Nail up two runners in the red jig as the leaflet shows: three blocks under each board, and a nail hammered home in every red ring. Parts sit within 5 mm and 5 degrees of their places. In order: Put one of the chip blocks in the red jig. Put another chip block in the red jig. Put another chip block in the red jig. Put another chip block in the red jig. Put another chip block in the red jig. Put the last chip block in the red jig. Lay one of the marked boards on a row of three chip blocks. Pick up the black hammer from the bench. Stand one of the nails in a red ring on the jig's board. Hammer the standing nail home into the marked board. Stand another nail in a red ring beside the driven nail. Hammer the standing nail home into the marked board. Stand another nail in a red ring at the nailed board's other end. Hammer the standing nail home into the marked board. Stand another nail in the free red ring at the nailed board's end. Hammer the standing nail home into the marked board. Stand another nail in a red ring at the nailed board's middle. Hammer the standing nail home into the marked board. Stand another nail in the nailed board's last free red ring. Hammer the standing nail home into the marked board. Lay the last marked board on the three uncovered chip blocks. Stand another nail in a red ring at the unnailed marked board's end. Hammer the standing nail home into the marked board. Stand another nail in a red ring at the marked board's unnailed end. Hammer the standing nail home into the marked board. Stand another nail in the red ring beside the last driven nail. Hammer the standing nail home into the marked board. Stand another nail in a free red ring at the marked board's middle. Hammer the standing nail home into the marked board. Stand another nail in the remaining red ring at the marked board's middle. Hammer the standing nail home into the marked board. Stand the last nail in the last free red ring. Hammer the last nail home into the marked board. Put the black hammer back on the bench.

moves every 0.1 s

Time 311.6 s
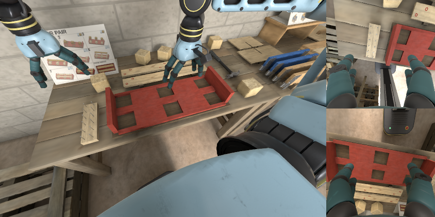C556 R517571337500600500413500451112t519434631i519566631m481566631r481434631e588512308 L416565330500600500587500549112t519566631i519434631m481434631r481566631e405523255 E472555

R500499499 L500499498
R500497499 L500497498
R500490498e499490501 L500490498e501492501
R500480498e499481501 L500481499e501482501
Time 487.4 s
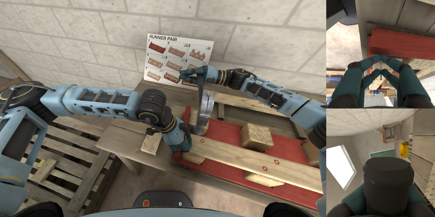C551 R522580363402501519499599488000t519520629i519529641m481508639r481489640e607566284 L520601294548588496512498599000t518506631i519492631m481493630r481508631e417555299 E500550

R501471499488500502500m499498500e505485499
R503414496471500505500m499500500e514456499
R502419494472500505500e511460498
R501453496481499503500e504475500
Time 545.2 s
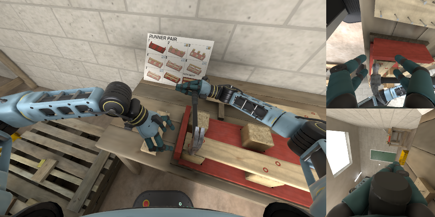C551 R520593362402491519494598517000t519524626i519535641m481510639r481489640e603576283 L503596297557582494512499599059t519538631i519462631m481462631r481538631e396555286 E500550

R512405519468498506500i500454491r500501500
R512409516470497506500i500451490r500499500
R498507495504500499500i500449489r500502499e497504502
R487586479526502493500i500464495m500491498r500501500e488540494
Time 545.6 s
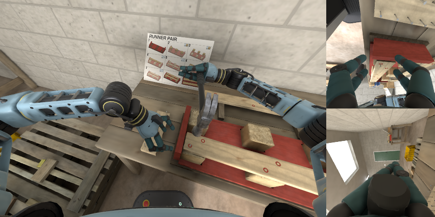C551 R522574366402491519491600498000t519523627i519534641m481513640r481488640e606567285 L503596297557582494512499599059t519538631i519462631m481462631r481538631e397555286 E500550

R489584481526503493500i500458493m500498499r500502499
R500501499500501500500i500455492m500499500
R513404519468497506500i500452490
R512409516470497506500i500449489
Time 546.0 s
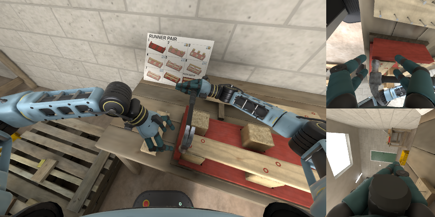C551 R520589362402491520494599512000t519524626i519535641m481511640r481490639e605571284 L503596297557582494512499599059t519538631i519462631m481462631r481538631e397555286 E500550

R498507496503500499500i500447487m500497500e498502501
R486587479526503493500i500463495m500493499e488541494
R488584481526503494500i500458492m500497499r500502500e488540494
R500501498500501500500i500454491r500500501
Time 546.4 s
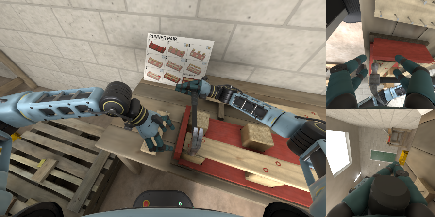C551 R520593362402491519495598518000t519524626i519534641m481512640r481490639e603576284 L503596297557582494512499599059t519538631i519462631m481462631r481538631e397555286 E500550

R513405518467497506500i500451490r500502500
R512409516470497506500i500449488r500499500
R498508496504500499500i500447487m500498500e497503501
R487587480526503493500i500455491m500490499r500499500e488540494
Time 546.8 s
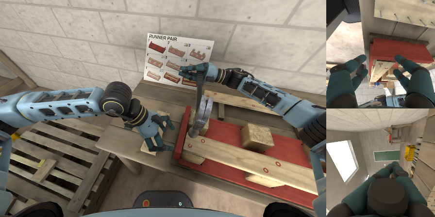C551 R522574366402491519491600498000t519523627i519533641m481513640r481490640e606567285 L503596297557582494512499599059t519538631i519462631m481462631r481538631e397555286 E500550

R488584481526503493500i500453490m500496500
R498526493503501496500i500451488
R508474504477499497500i500448487
R511458507469499498500i500446485m500502500r500501500
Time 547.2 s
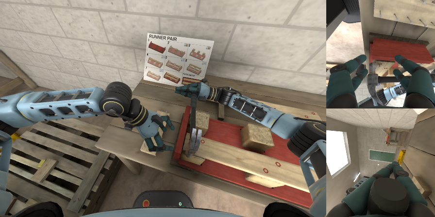C551 R520594361402493519496599514000t519523627i519533641m481510640r481489640e604573283 L503596297557582494512499599059t519538631i519462631m481462631r481538631e396555286 E500550

R509467506477500499500i500447486
Ri500442482m500498500
R501495500i500442483m500496499
Ri500438479m500494499
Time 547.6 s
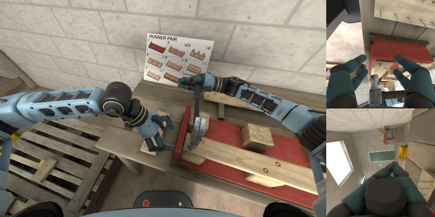C551 R523584364402499520497600492000t519522627i519532641m481520641r481490640e606568284 L503596297557582494512499599059t519538631i519462631m481462631r481538631e397555286 E500550

Ri500440481
R500471503492500504500i500437477m500490498
R503424511486500512500m500489498e500476508
R501444514495500511500m500489498e493489511
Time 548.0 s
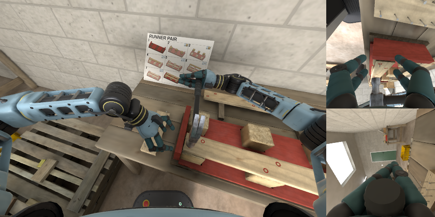C551 R523575365402494520492599490000t519522628i519531641m481517640r481490640e606565284 L503596297557582494512499599059t519538631i519462631m481462631r481538631e396555286 E500550

R493538509520501502500m500488498e474528514
R488604502533503494500t500532465i500440480e464554510
R490592498527503494500i500438477m500492498e470546507
R499502499499501500500i500440480m500493499e500502499
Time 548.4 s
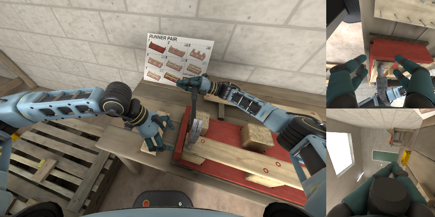C551 R521592368402488519491598516000t519522628i519531641m481506638r481490640e597576288 L503596297557582494512499599059t519538631i519462631m481462631r481538631e397555286 E500550

R508403498468498506500m500501501e528452496
R509407497471498506500i500438477m500505501e526455497
R499509497504500499500e495505501
R491591497526503493500i500456489m500495499e471544507
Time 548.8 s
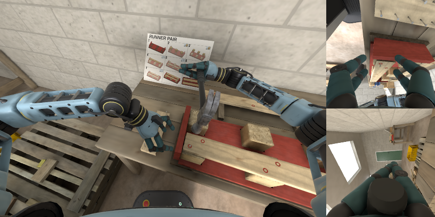C551 R523572369403488519487599497000t519521628i519530641m481511640r481490640e604567288 L503596297557582494512499599059t519538631i519462631m481462631r481538631e397556287 E500550

R490589499526503493500i500456490m500500499e472542506
R499504500500501499500i500451487m500502500e500501500
R508402499468497506500t500531466i500449487m500501500e527452497
R508406497471498506500i500444484e526456496
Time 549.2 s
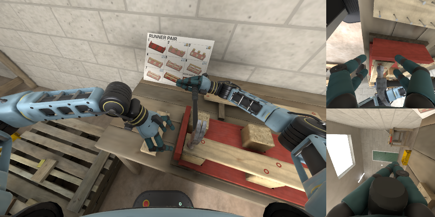C551 R522582368402489519489599504000t519523627i519532641m481513640r481490640e601571287 L503596296557582494512499599059t519538631i519462631m481462631r481538631e397555285 E500550

R499508497504501499500e495505502
R491591496526503492500t500531466i500458492m500491499e473542505
R491589499525502493500t500531467m500496499e471542505
R499503500500501500500i500453489e500501500
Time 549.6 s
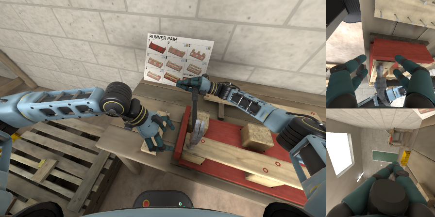C551 R521593368402488519491598516000t519524627i519534641m481511640r481490640e597576288 L503596297557582494512499599059t519538631i519462631m481462631r481538631e397555286 E500550

R508402499468498507500i500449488e528453496
R509406497471498506500i500446486m500501500e527455496
R499508497504501499500i500445485e495505503
R491590497526502492500i500459493m500492499e471542506
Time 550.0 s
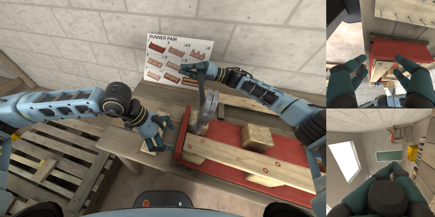C551 R523573369403488520487599497000t519522627i519532641m481514640r481490640e604567288 L503596297557582494512499599059t519538631i519462631m481462631r481538631e397556287 E500550

R491588499526502493500i500455490m500495499e471542506
R498530498503501495500i500451489m500498499e495510500
R505476495477500494500i500448487e520474496
R509460494469500494500i500446486e526462494
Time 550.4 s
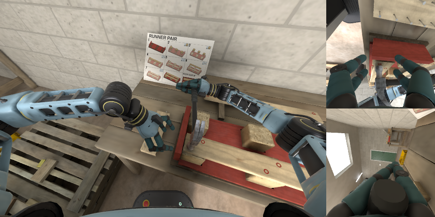C551 R521591368402493519494600507000t519523627i519533641m481510639r481489640e599574287 L503596297557582494512499599059t519538631i519462631m481462631r481538631e397555285 E500550

R507469496477501496500i500444484e517471497
R503486498i500442483m500495499
Ri500443484m500491499
Rt500531466i500439479m500491499
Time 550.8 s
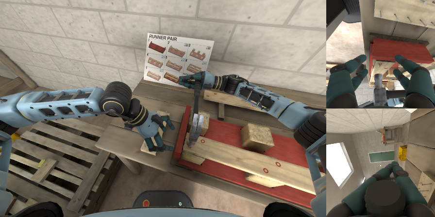C551 R523584367402500520498600491000t519522627i519532641m481516640r481490640e604567286 L503596297557582494512499599059t519538631i519462631m481462631r481538631e397555286 E500550

Ri500438478
R499471496492499504500i500437478m500494499
R499424493487499512500i500438477m500491499
R497441496496500512500i500440480
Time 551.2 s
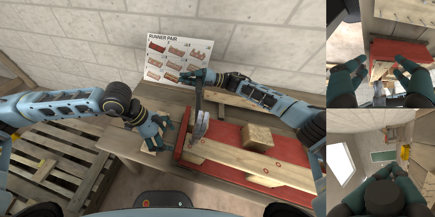C551 R523575367402495520493599488000t519521628i519530641m481518641r481490640e606565285 L503596297557582494512499599059t519538631i519462631m481462631r481538631e396555286 E500550

R492528503519501503500i500438477m500486498e481525508
R490602508535503494500i500440480m500489498e459552516
R492596508529502494500i500438477m500493499e461545513
R497524501506501499500e490512503
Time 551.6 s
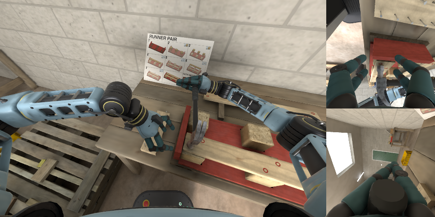C551 R521591369402488518491598517000t519522628i519531641m481508639r481490640e597576288 L503596297557582494512499599059t519538631i519462631m481462631r481538631e397555286 E500550

R504428492475499504500m500501500e528465493
R507387486463498507500i500440480e540447487
R503460493488500502500i500438477m500505501e514482496
R495566503519502495500i500465494m500497499e474530509
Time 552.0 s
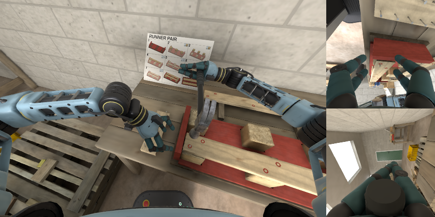C551 R523568367403487520486599493000t519521628i519530641m481514640r481490640e605566286 L503596297557582494512499599059t519538631i519462631m481462631r481538631e397555286 E500550

R492603509530503492500t500533465i500462493m500499500
R494562506518502495500i500456490m500497499
R501463496488500502500i500451489
R507385487463498507500i500448488e541446486
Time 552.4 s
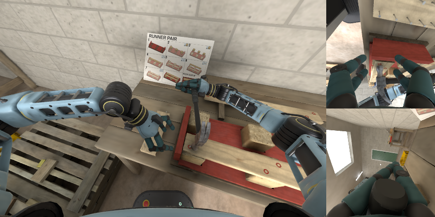C551 R521593368402488518491598516000t519523627i519534641m481512640r481490640e598575287 L503596297557582494512500599059t519538631i519462631m481462631r481538631e397555285 E500550

R505420490476500505500i500447486e528465491
R496526501508503498500i500448487m500497500e489514504
R491601508529504492500i500443483m500496500e463547511
R493587508525503494500i500444484m500497500e466540511
